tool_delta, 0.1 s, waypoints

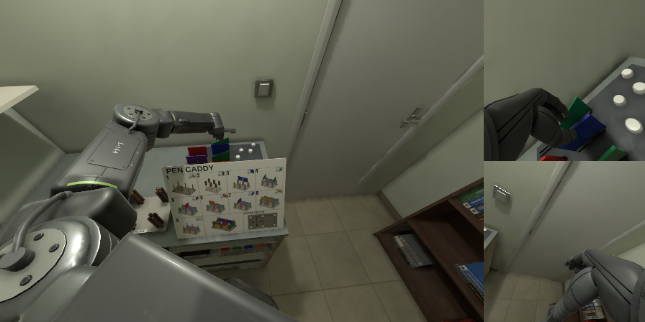R 427 115 252, 0 100 0, 39 0 92, 81, tips 13 -10 103, 18 89 104, 3 90 105, -11 90 102, -24 88 86. L -107 558 628, -1 100 0, 8 0 -100, 21, tips 13 -23 104, 18 -56 106, 3 -55 105, -11 -56 102, -23 -58 92. Base. Head 23 49. Camera 677, 0 75 66, 100 0 0

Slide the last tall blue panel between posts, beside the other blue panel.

R500500500500500500500 L499500503500500500501t500500500i500500500r500500500l499500500 B500500500
